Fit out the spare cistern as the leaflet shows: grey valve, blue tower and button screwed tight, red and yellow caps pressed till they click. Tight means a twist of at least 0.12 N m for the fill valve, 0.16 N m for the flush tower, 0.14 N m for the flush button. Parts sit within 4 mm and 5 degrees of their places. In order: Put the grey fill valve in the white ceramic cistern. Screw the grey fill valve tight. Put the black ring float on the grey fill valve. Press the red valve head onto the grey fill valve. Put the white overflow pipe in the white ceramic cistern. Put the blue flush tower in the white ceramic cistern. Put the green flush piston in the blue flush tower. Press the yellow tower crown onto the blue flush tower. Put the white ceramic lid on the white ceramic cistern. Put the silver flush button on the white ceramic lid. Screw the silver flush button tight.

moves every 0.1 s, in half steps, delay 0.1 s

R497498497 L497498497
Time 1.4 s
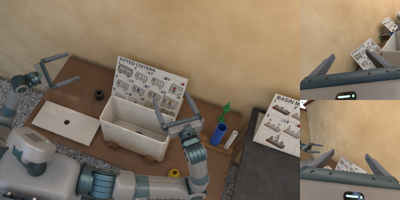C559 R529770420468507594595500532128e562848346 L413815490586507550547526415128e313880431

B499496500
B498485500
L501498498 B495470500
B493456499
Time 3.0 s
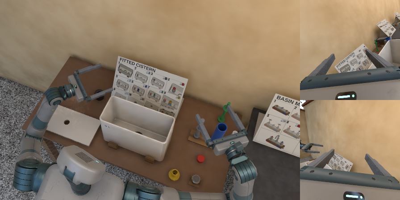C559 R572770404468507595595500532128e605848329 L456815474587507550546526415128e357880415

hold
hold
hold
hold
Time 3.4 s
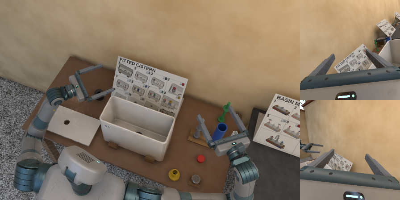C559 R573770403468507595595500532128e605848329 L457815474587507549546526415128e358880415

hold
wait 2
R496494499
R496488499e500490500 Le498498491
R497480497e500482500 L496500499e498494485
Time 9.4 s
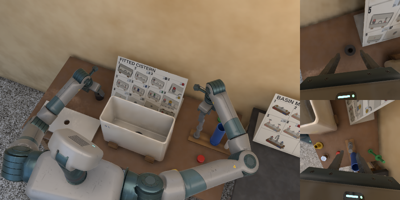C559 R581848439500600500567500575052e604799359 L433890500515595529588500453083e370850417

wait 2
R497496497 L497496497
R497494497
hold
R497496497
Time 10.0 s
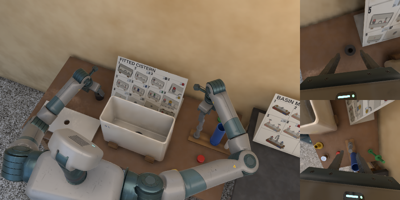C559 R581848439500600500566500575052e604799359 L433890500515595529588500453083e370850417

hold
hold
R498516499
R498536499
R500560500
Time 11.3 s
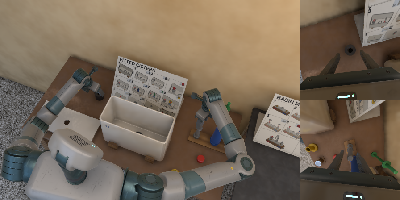C559 R581868439500600500566500575052e603807357 L433890500515595529588500453083e370850417

R497500497500500500460
R497498497500500500460
R498498499500500500469
hold
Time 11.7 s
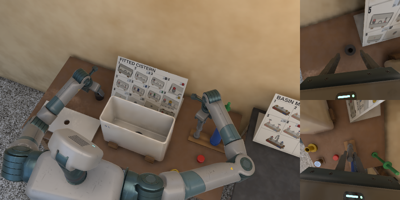C559 R581870439500600500566500575021e603807357 L433890500515595529588500453083e370850417

hold
hold
R496472499
R492444500501496498500
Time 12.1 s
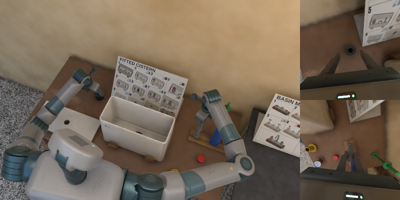C559 R581870439500600500566500575021e603807357 L433890500515595529588500453083e370850417

R473414507501484498500
R448398514500468500500
R427392523500456500500e487460561
R413392527500450500500e487438569
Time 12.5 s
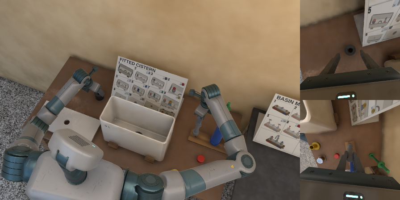C559 R577858441500600500559500581021e603804359 L433890500515595529588500453083e370850417

R409394528498448499500e485424573
R407394528500446500500e483410574
R407394526500446500500e479406573 L497498497
R407394528500448500500e476400570
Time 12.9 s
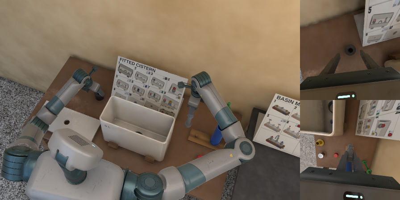C559 R563842445501600500534500594021e601794370 L433890500515595529588500453083e370850417

R407394528500448500500e470400570
R407394528499448502500e463400571
R407394528499448502500e456396568
R407394528499448502500e453400563
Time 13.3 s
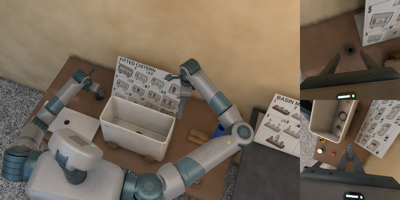C559 R549826450500600500507500600021e597778380 L432890500515595529588500453083e370850417

R405396527500448500500e444400565
R402398524500448500500e441406560
R398400521500448500500e436404557
R396404516500446500500e431404553
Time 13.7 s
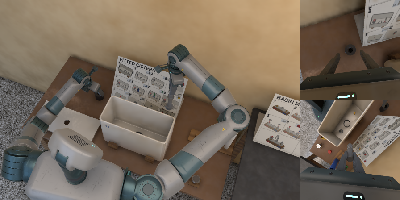C559 R534810454500600500479500598021e589762389 L432890500515595529588500453083e370850417

R392408513502448501500
R386414507502448501500e426422548
R382422500502448501500e422428546
R377430492500446500500e418434545
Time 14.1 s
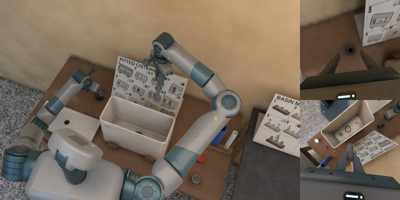C559 R518796456500600500452500588021e579749397 L432890500515595529588500453083e370850417

R372442482500446500500e418450545
R368456473500448500500e420464546
R369474463500448500500
R371496455500448500500
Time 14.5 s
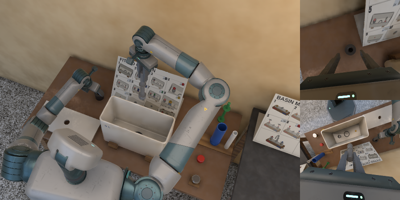C559 R498788454501600500429500571021e566739404 L432890500515595529588500453083e370850417

R377524450499448502500 L501498498
R387552451499448502500
R404580456499448502500
R423600465499446502500
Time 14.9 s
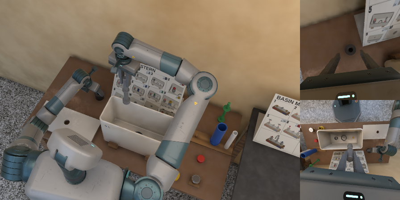C559 R479792447501600500412500548021e556739410 L432890500515595529588500453083e370850417

R443618473499446502500e471572535
R458628480499448502500
R471632484500448500500
R483636487500448500500
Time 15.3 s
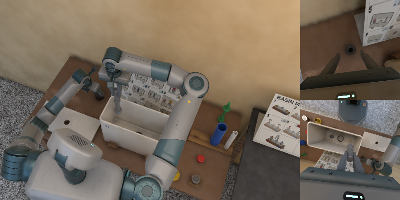C559 R470810443500600500402500521021e550749416 L432890500516595529588500453083e370850417

R490636491502448501500
R496638493502448501500
R497636495502448501500
R499630496500450500500
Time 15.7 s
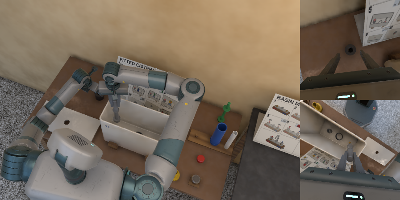C559 R468831442500600500400500494021e550763419 L432890500516595529588500453083e370850417

R501610496500456500500e499568502
R501586498500466500500
R501552498
hold
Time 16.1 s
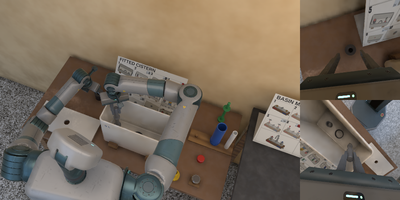C559 R468849442500600500404500471021e550775420 L432890500516595529588500453083e370850417

hold
R501500496500498500500
hold
hold
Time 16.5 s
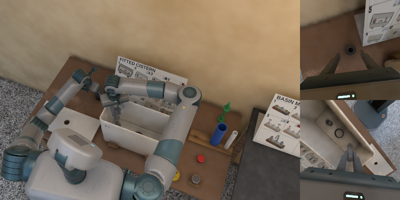C559 R468851442500600500405500468021e550776420 L432890500516595529588500453083e370850417

R502516499
R502534499
R504550499
R504552499
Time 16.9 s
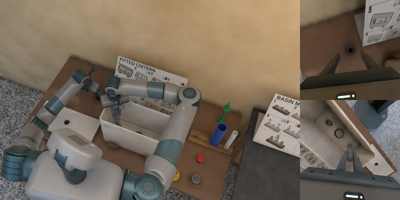C559 R468854442500600500405500468021e550778420 L432890500516595529588500453083e370850417

R504546499
R503538497
R501530498
R501526498
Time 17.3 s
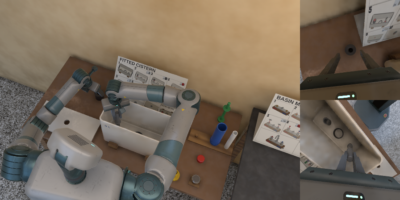C559 R469861442500600500405500468021e550783419 L432890500516595529588500453083e370850417

hold
R501510498
hold
hold
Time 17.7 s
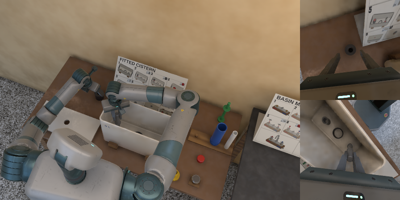C559 R469864442500600500405500468021e549785419 L432890500516595529588500453083e370850417

R501504498500546500500
R501504498500592500500
R501504498500630500500
R501504498500646500500
